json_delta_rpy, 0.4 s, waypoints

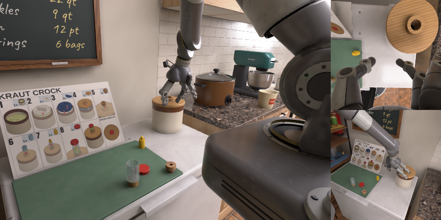R 655 -101 205, 29 3 -96, 17 -98 2, 56, tips 0 -40 176, 30 123 158, 0 39 178, -30 123 158. Camera -83 398 472, 80 -50 -34, -52 -85 5

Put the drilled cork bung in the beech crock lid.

{"arm": {"position": {"x": -136.5, "y": 70.5, "z": -36.9}, "rotation": {"roll": -0.8, "pitch": 3.4, "yaw": 25.8}, "thumb": {"thumb_x": 0.0, "thumb_y": -0.7, "thumb_z": 0.1}, "index": {"index_x": 0.0, "index_y": 2.7, "index_z": -2.9}, "middle": {"middle_x": 0.0, "middle_y": 0.6, "middle_z": 0.0}, "ring": {"ring_x": 0.0, "ring_y": 1.5, "ring_z": -0.6}}}
